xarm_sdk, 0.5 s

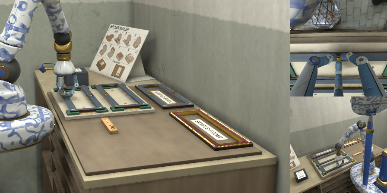R 302 216 57, 0 0 -100, 51 86 0, 13, tips 0 -13 146, 12 7 146, -14 8 146. Base. Camera 43 -1785 554, 28 93 -25, 96 -29 0
arm.set_servo_cartesian([302.2, 215.7, 57.3, 179.9, 0.0, 149.6])
arm.set_gripper_position(77)
arm.move_thumb(0.0, -13.4, 145.6)
arm.move_index(12.5, 7.0, 145.7)
arm.move_middle(-13.6, 7.8, 145.6)
base.move(0.0, 0.0, 0.0)

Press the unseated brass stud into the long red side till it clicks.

arm.set_servo_cartesian([301.4, 215.5, 70.4, 180.3, -0.3, 149.6])
arm.set_gripper_position(90)
arm.move_thumb(0.0, -15.7, 146.6)
arm.move_index(13.3, 7.8, 146.2)
arm.move_middle(-13.9, 7.9, 146.5)
base.move(0.0, 0.2, 0.0)
